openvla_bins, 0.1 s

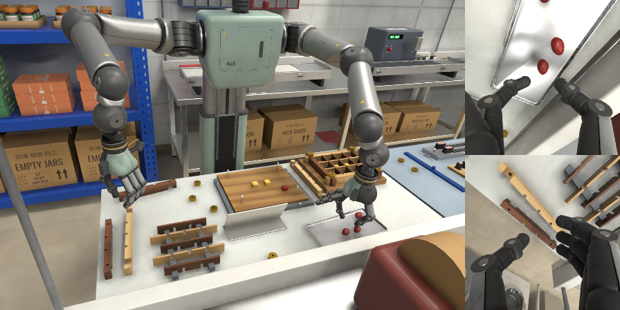R -299 110 857, -4 86 50, 93 22 -31, 36, tips 0 -27 145, 23 26 147, 0 26 147, -23 26 147. L 364 196 968, -7 85 52, 73 41 -55, 32, tips 0 26 145, 23 -102 129, 0 -24 147, -23 -103 129. Base. Camera 713, 4 -86 -50

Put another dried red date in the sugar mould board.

128 128 128 128 128 128 72 128 128 128 128 128 128 128 128 128 128 128 128 128 131 130 128 128 128 65 128 128 128 128 128 128 128 128 128 128 128 128 128 128 128
